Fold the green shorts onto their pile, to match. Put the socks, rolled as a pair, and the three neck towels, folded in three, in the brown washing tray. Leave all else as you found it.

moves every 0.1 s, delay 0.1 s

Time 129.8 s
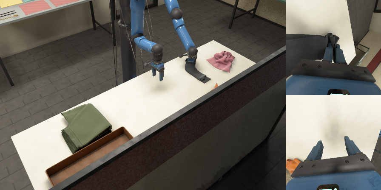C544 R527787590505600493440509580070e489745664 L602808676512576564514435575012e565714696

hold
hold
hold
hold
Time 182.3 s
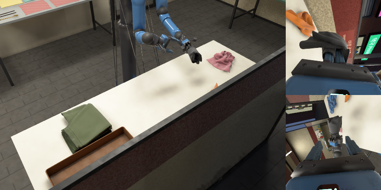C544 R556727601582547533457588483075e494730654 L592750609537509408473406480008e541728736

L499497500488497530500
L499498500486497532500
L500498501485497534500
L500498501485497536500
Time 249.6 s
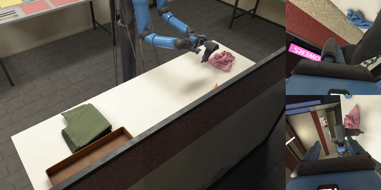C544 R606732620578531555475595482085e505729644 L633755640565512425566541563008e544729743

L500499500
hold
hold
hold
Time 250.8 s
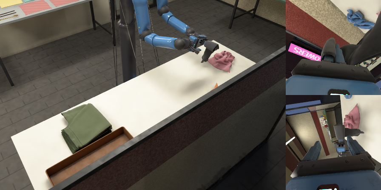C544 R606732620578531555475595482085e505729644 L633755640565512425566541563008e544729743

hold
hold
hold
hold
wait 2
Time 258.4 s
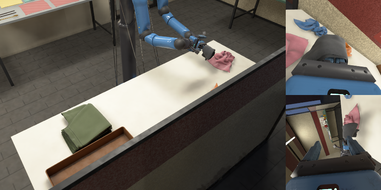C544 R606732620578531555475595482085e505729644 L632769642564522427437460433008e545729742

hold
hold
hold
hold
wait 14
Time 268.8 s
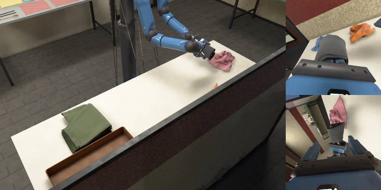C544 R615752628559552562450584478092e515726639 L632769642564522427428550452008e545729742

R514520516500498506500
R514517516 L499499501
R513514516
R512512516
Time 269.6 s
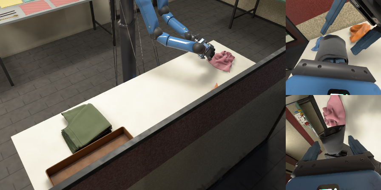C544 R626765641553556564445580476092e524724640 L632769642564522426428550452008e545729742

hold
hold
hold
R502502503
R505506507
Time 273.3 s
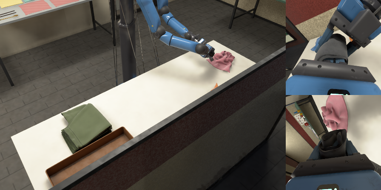C544 R633772650554556563444580477061e529722641 L631769642564523426427550452008e545729742

L501498500512504486500
R499501500 L501498500514505483500
L501498500515506483500
L500498500515506483500
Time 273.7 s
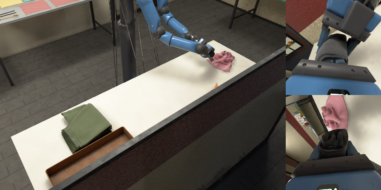C544 R633772649554556563445580477061e529722641 L632769642564522427436569465008e545729742

L500498500515505483500
L500499499515505483500
L500499499515505483500
L500499500515505483500
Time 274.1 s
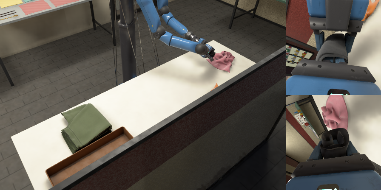C544 R633772649554555563445580477061e529722641 L632769642564523426455588488008e545729742

L500499500513505485500
L500498500507503491500
hold
hold
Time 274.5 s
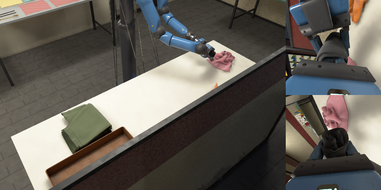C544 R633772649554555564445580477061e529722641 L632769642564523426473596506008e545729742

hold
R499503501499499501504 L500499499500500499515
L500499499500500499506
R499503501499500501500
L500499500
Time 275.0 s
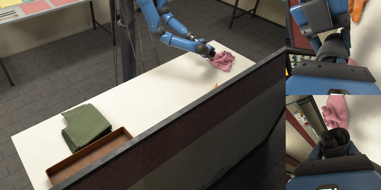C544 R633772649554555564445580477066e529722641 L632769642564522427473596506013e545729742

hold
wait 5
R500503500
R502504498
R503504496
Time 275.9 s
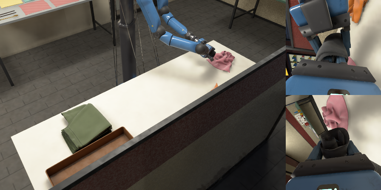C544 R633772649554555564445580477066e529722641 L632769642564522427473596506013e545729742

R503504496
R503504496
R503503495
R503503495
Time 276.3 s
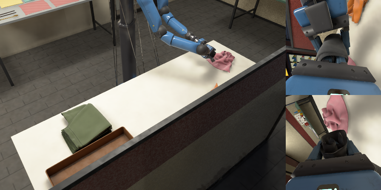C544 R635772648554555564445580477066e531721640 L632769642564522426473596506013e545729742

R503503495
hold
L500499501500500500500
hold
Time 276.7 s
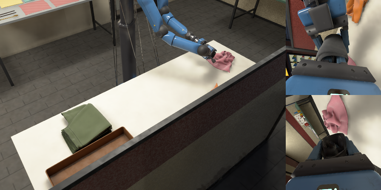C544 R636773646553556564445580477065e533719639 L632769642564522426473596506013e545729742

hold
hold
R500501499500500500490
R500501499500500500490
R499501499500500500490
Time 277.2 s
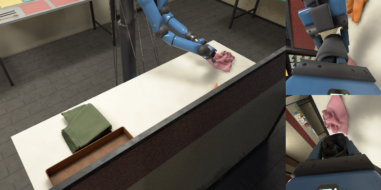C544 R636773646553556564445580477065e534719638 L632769642564523426473596506013e545729742

hold
R499502500499500500496
hold
hold
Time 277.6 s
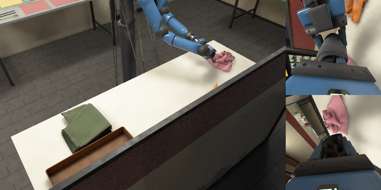C544 R636773646554556564445580476057e534719639 L632769642564523426473596506012e545729742

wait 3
L500498500494498507500
L500498500487495514500
L500498501485494516500
L501499501485494516500
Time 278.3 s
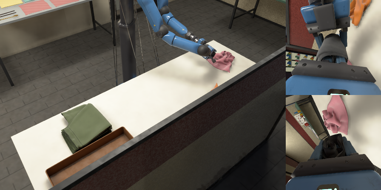C544 R636773646554556563445580476056e534719639 L632769642564523426463593497012e545729742

L501499500485495517500
R498501499 L501499500485495517500
L501499501485494517500
L501499501486494516500
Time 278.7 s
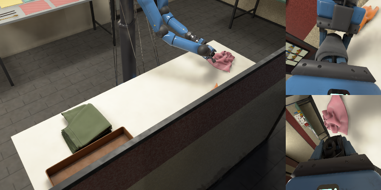C544 R636773646553556563445580476055e534719639 L632769642563523426442577474013e545729742

L501499501491496510500
hold
hold
hold
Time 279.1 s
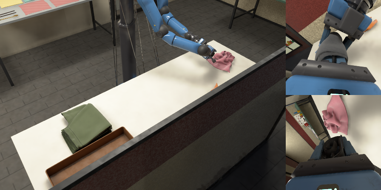C544 R636773646553556563445580476056e534719639 L631769642564523426433564462012e545729742

hold
R499501498
R501502496
R501502495
R501502495
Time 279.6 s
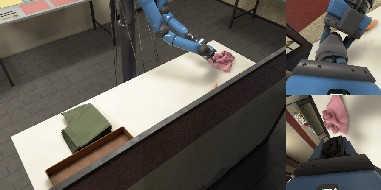C544 R637773646553556563445580476055e535719638 L632769642564523426433564462013e545729742

R502503495
R502502496
R500501497
R499501499500500500497
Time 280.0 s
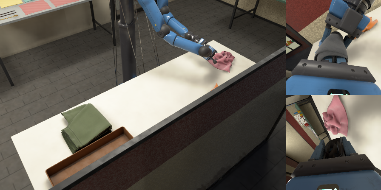C544 R638774644553556563445580476055e536718637 L632769642564523426433564462013e545729742

R499501500500500500509
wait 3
R499501499500500500490
hold
R499501500
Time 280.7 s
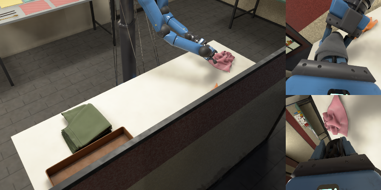C544 R638774644553556563445580476054e536718637 L632769642564523427433564461013e545729742

R498502500500500500507
R498501501
hold
hold
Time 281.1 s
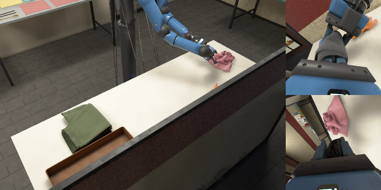C544 R638774643554556563445580476049e537717637 L632769642564523426433564462013e545729742

hold
R500500500 L500500500
hold
hold
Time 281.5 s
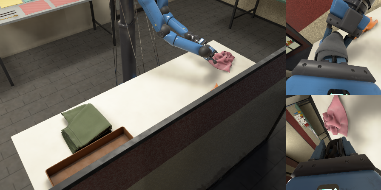C544 R638774643553556563445580476054e537717637 L632769642564522427433564461013e545729742

hold
hold
R499499500500500500532
hold
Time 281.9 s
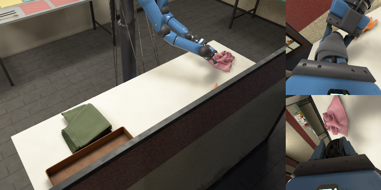C544 R638774643553556563445580476054e537717637 L632769642564523427433564461014e545729742

hold
hold
R500500500
hold
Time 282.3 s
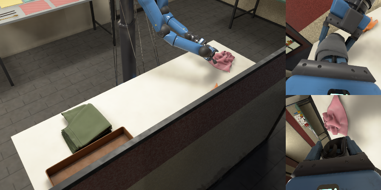C544 R638774643553556563445580476083e536718637 L632769642564522427433564461014e545729742

R500499501
R497498504
R494498507
R492497509
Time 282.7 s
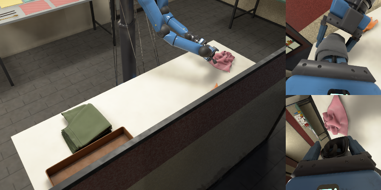C544 R637774644553556563445580476086e536718637 L632769642564523427433564461014e545729742

R491496510
R492496509
R493498507
R496499504
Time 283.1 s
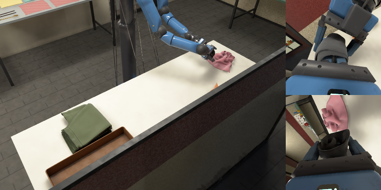C544 R634772648553556563445580476086e531721640 L632769642564522427433564461014e545729742

hold
hold
hold
R500499500500500500497
R500499500500500500496
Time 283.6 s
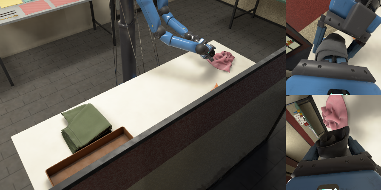C544 R633772649553556563445580476086e529722641 L632769642564523427433564461014e545729742

hold
hold
R500500501500500500497
hold
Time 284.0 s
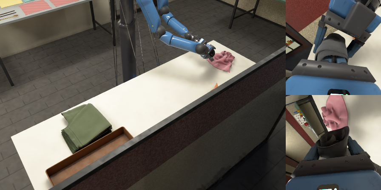C544 R633772649553556563445580476079e529722641 L632769642564523427433564461014e545729742

R500500500500500500497
hold
R499499500500500500497
hold
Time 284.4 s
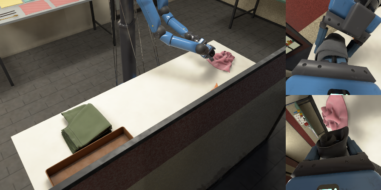C544 R633772649553556563445580476073e529722641 L632769642564523427433564461014e545729742

R500500500500500500497
R500500500
R500500500500500500497
hold
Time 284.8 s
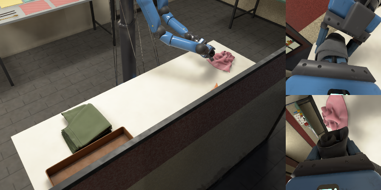C544 R633772649553556563445580476068e529722641 L632769642564523427433564461013e545729742

R499500500500500500497
hold
R499500500500500500497
hold
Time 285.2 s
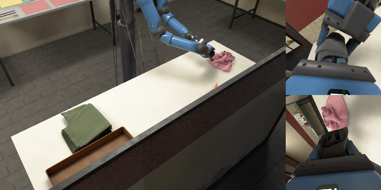C544 R633772649553556563445580476063e529722641 L632769642564523427433564461013e545729742

R499501500500500500497
hold
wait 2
R500501498
R502501497
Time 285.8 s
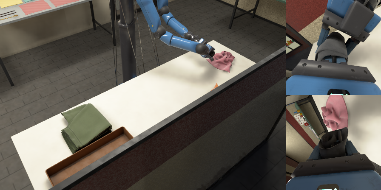C544 R633772649553556563444580476061e529722641 L632769642564523427433564462013e545729742

R502502496
R502502496
R503502496
R503502495
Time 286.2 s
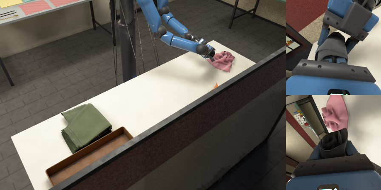C544 R634772648553556564445580476061e531721640 L632769642564523427433564462013e545729742

R503502495500500500497
R502502495500500500496
R502501496500500500508
R502501496
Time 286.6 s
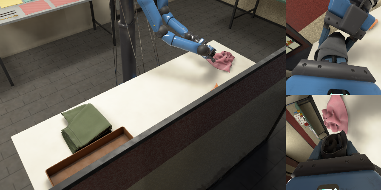C544 R636773647553556564445580476061e533720639 L632769642564523427433564461013e545729742

R502501497499500500497
R501501498
hold
hold
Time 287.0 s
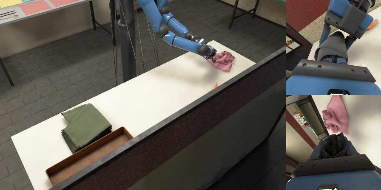C544 R636773646553556564445580476058e534719638 L632769642564523427433564461013e545729742

hold
hold
R501501498
R502502496
R503502495
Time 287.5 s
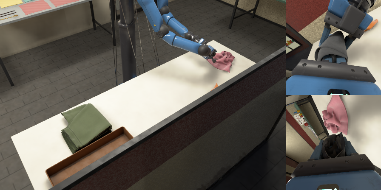C544 R637773645553556564445580476056e534719638 L632769642564523427433564461013e545729742

R503502495
R502502496500501500497
R502501496500501500496
R501501498500500500508
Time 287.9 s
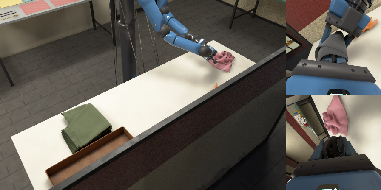C544 R638774644553556563444580476055e536718637 L632769642564523427433564461013e545729742

R500501499500500500497
hold
hold
hold
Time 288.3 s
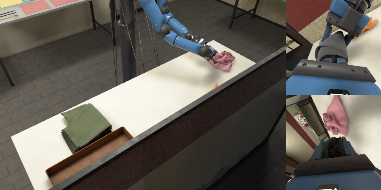C544 R638774643553556563444580476054e537717637 L632769642564523427433564461013e545729742

hold
R499500500500500500497
hold
R499501501500500500497
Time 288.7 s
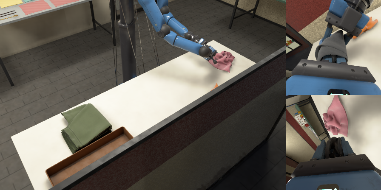C544 R638774643554556563444580476047e537717637 L632769642564523427433564461013e545729742

hold
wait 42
R500501499
R501501498
R501501498500499500497
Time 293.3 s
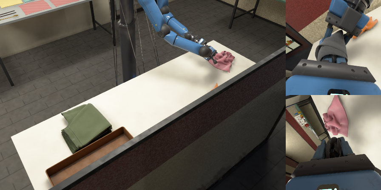C544 R639774643554556563444580477045e537717636 L632769642564523427433564461013e545729742

R501501498500499500496
R501500498500500500508
hold
R499500500500500499497
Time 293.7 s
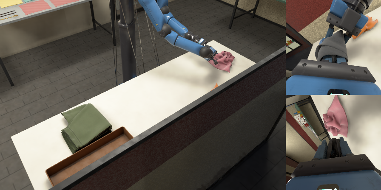C544 R639774642553556564444580476041e539716635 L632769642564523427433564461013e545729742

hold
R500500501500500500500
hold
R500500500500500500497 L500499500
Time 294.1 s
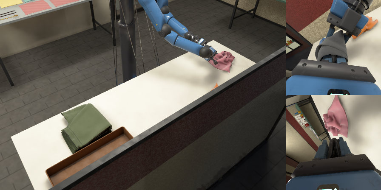C544 R639774642554556564445580476038e538716636 L632769642564523427433564461013e545729742

hold
R499500500500500500497
hold
R499500500500500500497
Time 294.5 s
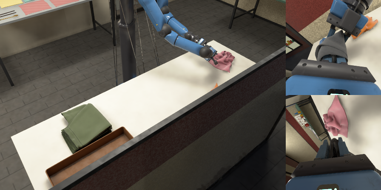C544 R639774642553556564445580477033e538716635 L632769642564523427433564461013e545729742

hold
R500499501500500500497
hold
R500500500500500500497
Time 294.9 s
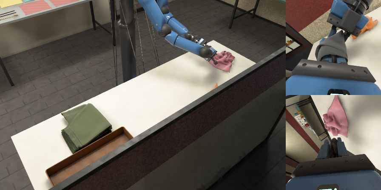C544 R639774642553556563444580477027e538716636 L632769642564522427433564461014e545729742

hold
R500499500500500500497
hold
R499500501499500500497
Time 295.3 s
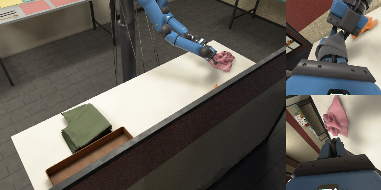C544 R639774642553556564444580477022e538716635 L632769642564522427433564461013e545729742

hold
R500500500500500500496
R500499500
R500499500500500499496
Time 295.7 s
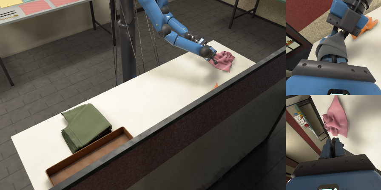C544 R639774642553556563444580476017e538716636 L632769643564523427433564461013e545729742

R500500500
R502500498500500500496
R503501497
R503501497500500500497
